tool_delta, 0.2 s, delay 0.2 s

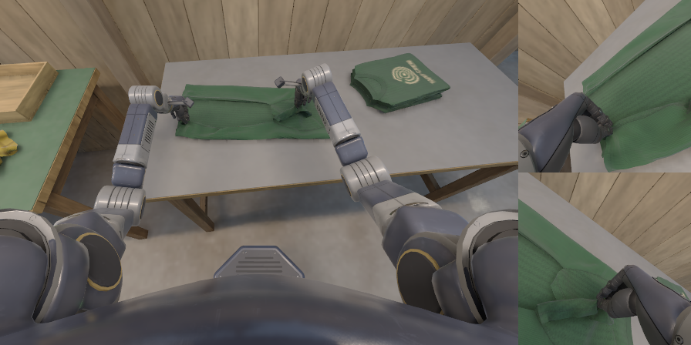R 155 559 611, 1 100 6, 7 -6 100, 0, tips 14 40 125, 21 50 126, 2 49 126, -13 47 122, -28 49 109. L -295 591 553, 0 100 1, -4 1 -100, 0, tips 15 -40 125, 21 -51 126, 4 -48 125, -13 -47 121, -28 -49 110. Base. Head 0 62. Camera 628, 0 88 47, 100 0 0

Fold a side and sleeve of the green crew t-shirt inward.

R500511525499500500500t507538479i497477489m504489494r500501500l500500500 L500495511499500500500t505460478i497524488m501508495r500500500l500500500 B500500500 E500500
